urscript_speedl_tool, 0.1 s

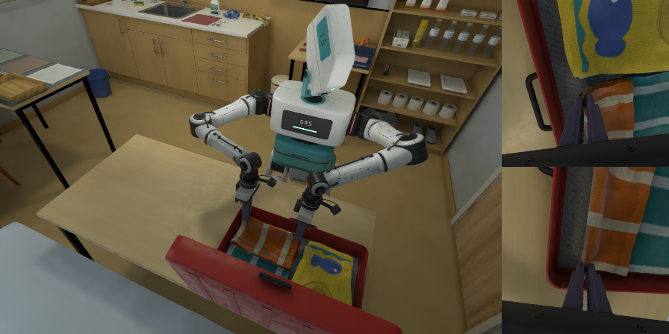R 7 886 654, -4 99 -15, -40 -15 -91, 6. L 204 885 569, -11 99 -11, -40 -14 -91, 7. Base. Camera 968, 2 69 73, 100 -3 0

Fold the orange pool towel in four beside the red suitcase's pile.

speedl(in_tool([0.001, -0.050, 0.050, 0.18, -0.02, 0.00]), a=5) # right
rq_move(246) # right
speedl(in_tool([0.003, -0.055, 0.051, 0.19, 0.01, -0.01]), a=5) # left
rq_move(244) # left
set_base([0.000, 0.000, 0.00])
